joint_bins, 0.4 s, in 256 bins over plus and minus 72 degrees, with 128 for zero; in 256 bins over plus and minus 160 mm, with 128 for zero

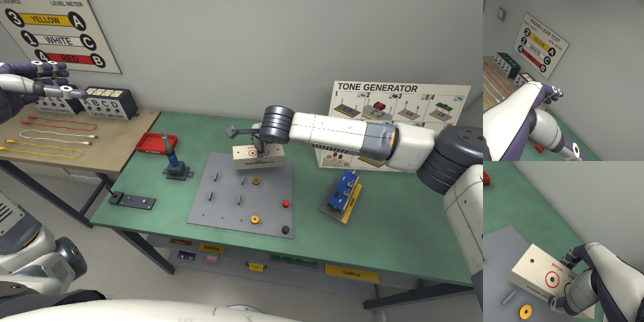R joints 82 19 -94 95 46 -68 70, 586 29 957, 1 0 -100, 97 26 1, 53, tips 16 11 125, 24 78 126, 6 78 126, -10 41 58, -21 40 52. L joints 17 33 46 140 53 -94 77, 443 400 1247, 76 -56 -33, -61 -79 -6, 96, tips 15 12 123, 21 -106 124, 4 -106 125, -13 -107 122, -28 -104 102. Torso joints 739. Base. Camera 127 12 1446, 64 10 -76, 15 -99 0

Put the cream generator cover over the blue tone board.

133 160 129 147 147 147 88 101 128 128 128 128 128 128 128 128 128 128 129 127 128 128 128 128 128 128 128 128 128 128 255 128 128 128 128 128 128 128 128 128 128 128 128 128 128 128 127 128 128 128
